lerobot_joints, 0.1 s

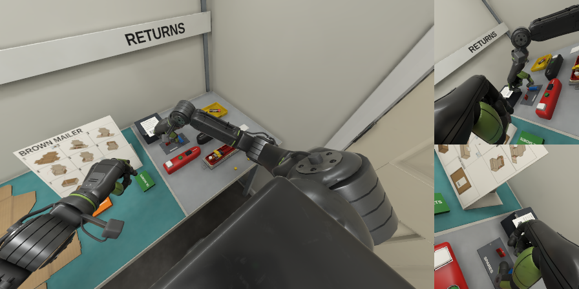R joints 37 28 -34 96 38 -72 2, 558 -150 70, 7 -4 -100, 85 52 4, 18, tips 17 24 106, 17 70 108, 6 43 74, -10 40 66, -22 39 60. L joints 45 45 -62 136 23 -52 44, 406 15 180, 33 -35 -88, -63 61 -48, 0, tips 21 -44 80, 17 -47 124, 6 -44 74, -10 -40 66, -22 -38 60. Torso joints 452. Base. Head -39 52. Camera 82 -47 594, 48 -39 -78, -62 -78 0
{"right_j1.pos": 36.9, "right_j2.pos": 28.2, "right_j3.pos": -34.2, "right_j4.pos": 95.7, "right_j5.pos": 37.8, "right_j6.pos": -71.5, "right_j7.pos": 2.3, "right_grip.pos": 19, "right_thumb_x.pos": 17.2, "right_thumb_y.pos": 23.9, "right_thumb_z.pos": 106.3, "right_index_x.pos": 17.1, "right_index_y.pos": 70.2, "right_index_z.pos": 107.8, "right_middle_x.pos": 5.8, "right_middle_y.pos": 43.4, "right_middle_z.pos": 74.0, "right_ring_x.pos": -9.9, "right_ring_y.pos": 40.0, "right_ring_z.pos": 65.9, "right_little_x.pos": -21.6, "right_little_y.pos": 38.8, "right_little_z.pos": 59.7, "left_j1.pos": 44.6, "left_j2.pos": 45.4, "left_j3.pos": -62.1, "left_j4.pos": 136.2, "left_j5.pos": 22.7, "left_j6.pos": -52.4, "left_j7.pos": 44.0, "left_grip.pos": 0, "left_thumb_x.pos": 21.0, "left_thumb_y.pos": -43.8, "left_thumb_z.pos": 80.4, "left_index_x.pos": 17.3, "left_index_y.pos": -47.4, "left_index_z.pos": 124.4, "left_middle_x.pos": 6.1, "left_middle_y.pos": -43.5, "left_middle_z.pos": 74.1, "left_ring_x.pos": -10.1, "left_ring_y.pos": -40.2, "left_ring_z.pos": 66.1, "left_little_x.pos": -22.1, "left_little_y.pos": -38.5, "left_little_z.pos": 59.9, "t1.pos": 451.5, "forward.pos": 0.0, "left.pos": 0.0, "turn_left.pos": 0.0, "pan.pos": -38.5, "tilt.pos": 51.6}

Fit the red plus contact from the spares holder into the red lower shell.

{"right_j1.pos": 35.4, "right_j2.pos": 24.8, "right_j3.pos": -32.7, "right_j4.pos": 97.8, "right_j5.pos": 27.1, "right_j6.pos": -77.9, "right_j7.pos": 19.2, "right_grip.pos": 19, "right_thumb_x.pos": 17.1, "right_thumb_y.pos": 23.5, "right_thumb_z.pos": 106.9, "right_index_x.pos": 17.2, "right_index_y.pos": 69.6, "right_index_z.pos": 107.8, "right_middle_x.pos": 5.8, "right_middle_y.pos": 43.4, "right_middle_z.pos": 74.1, "right_ring_x.pos": -9.9, "right_ring_y.pos": 39.8, "right_ring_z.pos": 65.9, "right_little_x.pos": -21.4, "right_little_y.pos": 38.8, "right_little_z.pos": 59.8, "left_j1.pos": 44.6, "left_j2.pos": 45.4, "left_j3.pos": -62.1, "left_j4.pos": 136.2, "left_j5.pos": 22.7, "left_j6.pos": -52.4, "left_j7.pos": 44.0, "left_grip.pos": 0, "left_thumb_x.pos": 21.2, "left_thumb_y.pos": -44.3, "left_thumb_z.pos": 80.5, "left_index_x.pos": 17.0, "left_index_y.pos": -48.1, "left_index_z.pos": 124.9, "left_middle_x.pos": 6.0, "left_middle_y.pos": -43.3, "left_middle_z.pos": 74.3, "left_ring_x.pos": -10.1, "left_ring_y.pos": -40.3, "left_ring_z.pos": 66.0, "left_little_x.pos": -22.3, "left_little_y.pos": -39.0, "left_little_z.pos": 60.7, "t1.pos": 451.5, "forward.pos": 0.0, "left.pos": 0.0, "turn_left.pos": 0.0, "pan.pos": -38.5, "tilt.pos": 51.6}
